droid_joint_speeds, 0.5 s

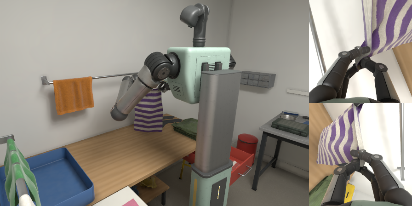R joints 48 49 -72 135 -4 -78 96, 559 -102 1206, 88 12 -47, 48 -23 84, 0, tips 0 1 142, 23 -14 139, 0 13 149, -23 -12 140. L joints 29 26 -27 112 -41 -49 54, 669 61 1205, 78 -42 -47, -35 33 -88, 0, tips 0 -3 140, 23 13 140, 0 -13 151, -23 10 140. Torso joints 934. Base. Camera -689 721 1550, 81 -50 -30, -52 -85 1

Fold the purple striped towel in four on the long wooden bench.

[0.04, -0.06, -0.20, 0.01, 0.14, -0.10, -0.02, 1.00, 0.000, 0.000, 0.000, 0.000, 0.000, 0.000, 0.000, 0.000, 0.000, 0.000, 0.000, 0.000, -0.10, 0.07, 0.04, 0.08, -0.11, -0.01, 0.10, 1.00, 0.000, 0.000, 0.000, 0.000, 0.000, 0.000, 0.000, 0.002, -0.001, 0.000, 0.002, 0.000, 0.002, 0.000, 0.000, 0.000]
